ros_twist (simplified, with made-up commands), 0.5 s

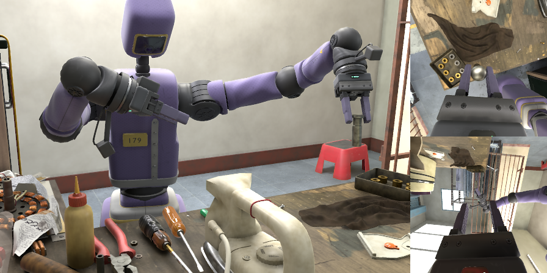R 495 44 191, -14 89 -43, -95 -24 -18, 40. L 443 427 172, 53 -6 -84, -17 -99 -3, 27. Camera 1248 -45 339, -96 18 -23, 18 98 1

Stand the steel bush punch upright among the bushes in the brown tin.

right_twist: {linear: {x: 0.000, y: 0.000, z: 0.000}, angular: {x: 0.00, y: 0.00, z: 0.00}}
right_gripper: {position: 0.040}
left_twist: {linear: {x: -0.019, y: 0.165, z: -0.096}, angular: {x: -0.07, y: 0.07, z: 0.63}}
left_gripper: {position: 0.000}
